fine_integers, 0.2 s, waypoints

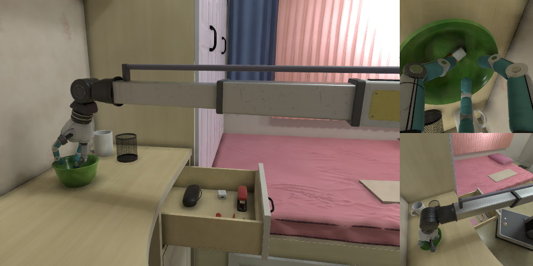R 909 646 831, 29 22 -93, 89 30 34, 36, tips 0 -25 147, 24 14 147, -22 13 147. Camera -18 810 1147, 78 -57 -25, -58 -81 0
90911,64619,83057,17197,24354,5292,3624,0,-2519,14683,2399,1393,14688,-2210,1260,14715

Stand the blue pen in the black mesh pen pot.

90106,63429,84867,16870,23400,7578,2876,0,-2181,14680,1990,1144,14687,-1931,1080,14671
